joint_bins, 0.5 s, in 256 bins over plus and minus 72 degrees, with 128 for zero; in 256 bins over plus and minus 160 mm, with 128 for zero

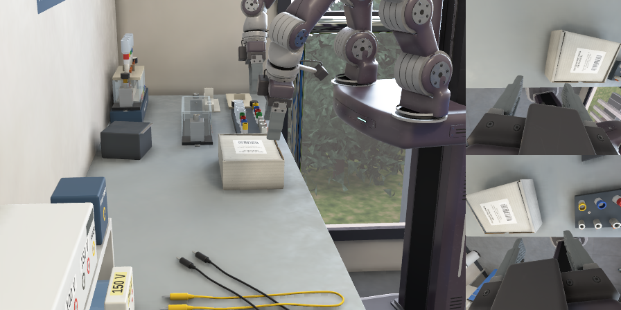R joints 5 3 17 119 28 43 -15, 371 -141 180, 6 32 -95, -18 -93 -32, 70. L joints 14 25 -4 113 23 50 -41, 436 216 180, 4 -30 -95, -21 -94 28, 70. Torso joints 654. Base. Camera 864 1553 575, -23 -92 -32, -97 24 0

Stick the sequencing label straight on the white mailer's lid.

128 127 128 129 127 128 129 190 130 128 128 128 128 129 126 190 128 128 128 128
